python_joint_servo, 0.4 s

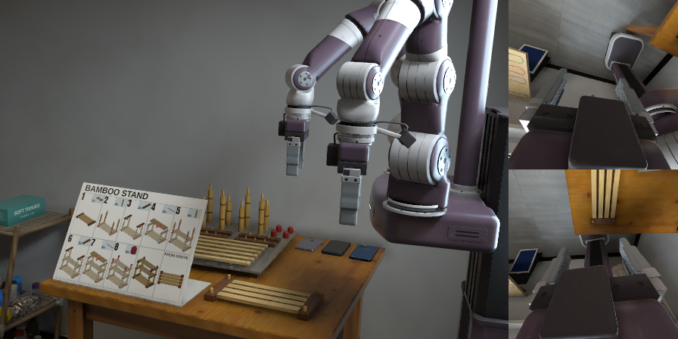R joints -26 5 15 115 0 46 26, 345 -50 401, 0 0 -100, 0 -100 0, 94. L joints 62 1 0 132 0 47 -62, 183 421 422, 0 0 -100, 0 -100 0, 94. Torso joints 847. Base. Camera 145 1496 695, 19 -96 -19, -98 -20 5
right.servo_j([-0.450, 0.081, 0.256, 1.999, -0.001, 0.807, 0.451])
right.gripper.move(0.094)
left.servo_j([1.079, 0.023, -0.002, 2.309, 0.001, 0.812, -1.080])
left.gripper.move(0.094)
torso.move(0.847)
base.move(0.000, 0.000, 0.000)

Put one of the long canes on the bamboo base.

right.servo_j([-0.452, 0.083, 0.255, 1.997, -0.001, 0.808, 0.452])
left.servo_j([1.079, 0.026, -0.002, 2.307, 0.000, 0.812, -1.078])
base.move(0.023, -0.123, 0.194)
